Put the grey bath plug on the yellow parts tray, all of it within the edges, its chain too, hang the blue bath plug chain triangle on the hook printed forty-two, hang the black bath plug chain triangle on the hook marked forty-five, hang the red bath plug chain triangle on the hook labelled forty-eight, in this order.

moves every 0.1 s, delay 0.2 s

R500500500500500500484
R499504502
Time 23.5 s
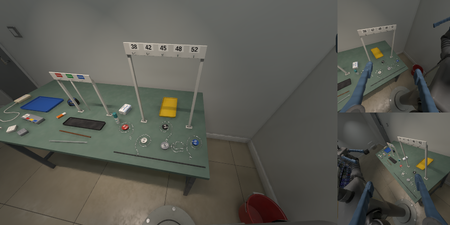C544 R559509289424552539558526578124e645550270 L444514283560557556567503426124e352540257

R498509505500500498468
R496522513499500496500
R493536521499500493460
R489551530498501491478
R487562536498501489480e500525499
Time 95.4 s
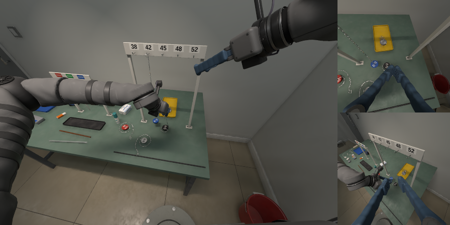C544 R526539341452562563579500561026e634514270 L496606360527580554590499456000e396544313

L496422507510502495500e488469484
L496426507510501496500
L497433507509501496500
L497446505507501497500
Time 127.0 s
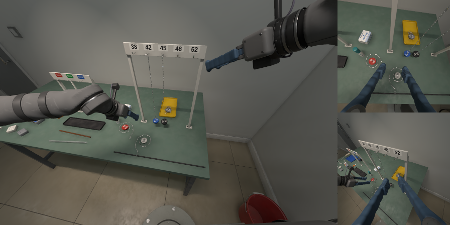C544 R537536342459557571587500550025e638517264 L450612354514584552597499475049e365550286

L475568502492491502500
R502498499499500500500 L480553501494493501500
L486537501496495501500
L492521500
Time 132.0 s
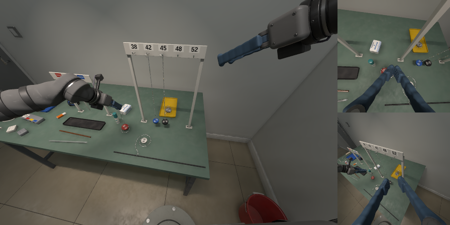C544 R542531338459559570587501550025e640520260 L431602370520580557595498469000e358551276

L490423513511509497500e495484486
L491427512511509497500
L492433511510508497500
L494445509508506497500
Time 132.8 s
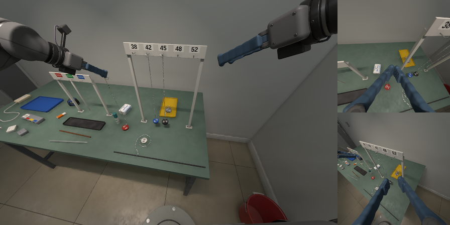C544 R542531338460559570587501550025e640520260 L426559377536565567588500453000e356542269

L514482497501500500500
L521481495
L528479494501500499500
L534479493501500499500
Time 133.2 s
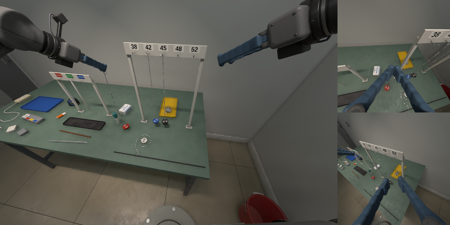C544 R542531338460559570587501550025e640520260 L429553377536564568588500453000e357540270

L540478492e512482515
L547477490502500499500e516479518
L553477488
L560478488502500499500
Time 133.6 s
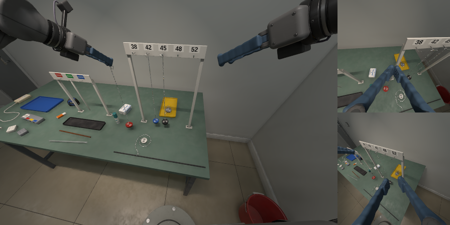C544 R542531338460559570587501550025e640520260 L440546374537563568588500453000e360536275

L566480488502500499500
L572483488502500499500
L576485489503500499500
L577488490e544471533
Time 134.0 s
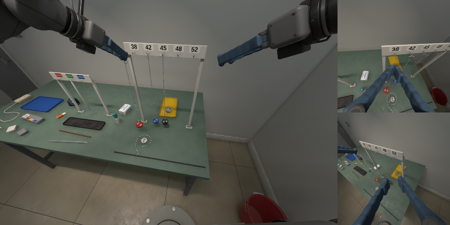C544 R542531338460559570587501550025e640520260 L459539371537561570588500453000e367528282

L575490491503501499500
L569491492
L563492493502500498500
L556493495502500498500
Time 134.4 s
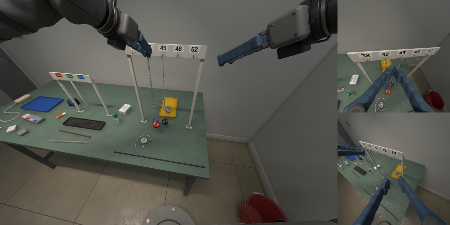C544 R542531338460559570587501550025e640520260 L484535367538559571588500453000e381519293

L550493496
L543494498
L538496499502500499500
L531497500
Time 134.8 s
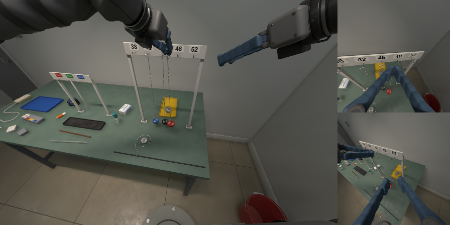C544 R542531338460559570587501550025e640520260 L502532365539557572588500453000e395513301

L525498501
L517498501
L511499501
hold
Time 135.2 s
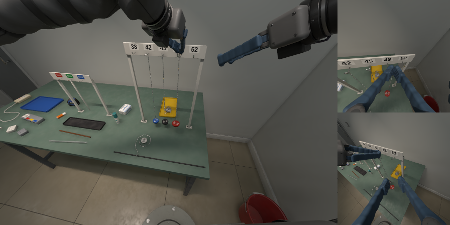C544 R542531338460559570587501550025e640520260 L512531365539556573588500453000e405510305

L503500500
hold
hold
hold
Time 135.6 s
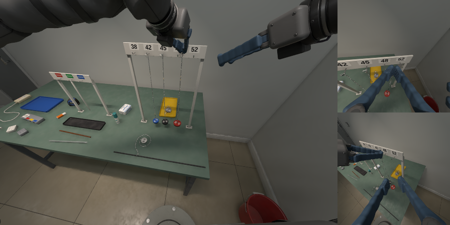C544 R542531338460559570587501550025e640520260 L514531366539556573588500453000e407510305

hold
hold
hold
hold
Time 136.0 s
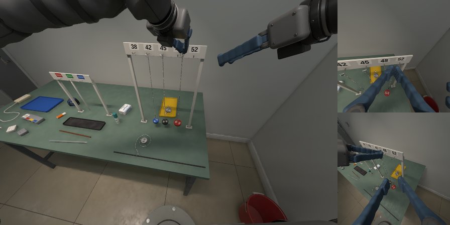C544 R542531338460559570587501550025e640520260 L514531365539556573588500453000e408510305

hold
hold
hold
hold
